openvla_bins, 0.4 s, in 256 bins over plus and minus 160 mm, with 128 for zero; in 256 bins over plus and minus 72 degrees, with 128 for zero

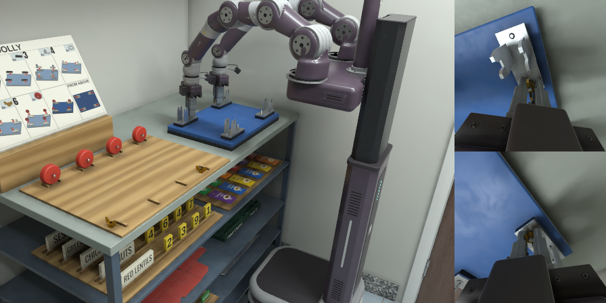R -43 -234 1867, -6 91 42, -53 -38 76, 14. L -150 -162 1699, -5 91 42, -53 -38 76, 14. Base. Camera 634, 5 -91 -42

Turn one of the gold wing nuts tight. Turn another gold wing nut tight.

128 128 128 123 211 166 28 128 128 129 123 211 166 28 128 128 128
